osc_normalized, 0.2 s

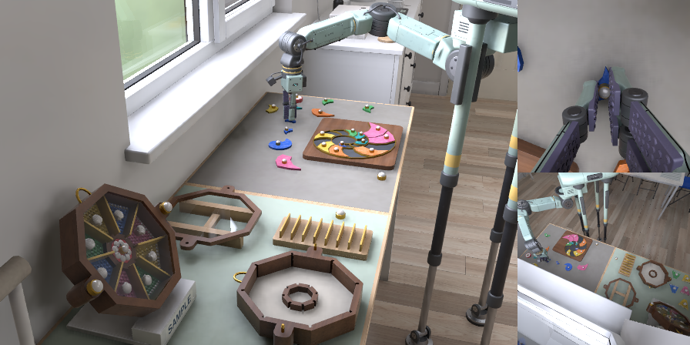R 562 442 26, 0 0 -100, 97 -25 0, 9. Base. Camera -1047 1415 756, 79 -42 -45, -47 -88 0

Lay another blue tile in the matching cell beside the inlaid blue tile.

[0.000, 0.000, 0.106, 0.000, 0.000, 0.014, 1.00, 0.000, 0.000, 0.000]
